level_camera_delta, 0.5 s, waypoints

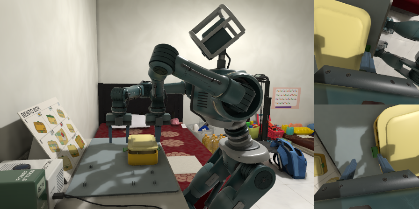R -170 330 1013, -2 100 0, 99 2 13, 62. L 8 333 1038, 2 100 1, 99 -2 14, 0. Base. Camera 422, 0 16 99, 100 -1 0

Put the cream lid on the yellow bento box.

R504520500500499498502 L495517500500498502501 B500500500
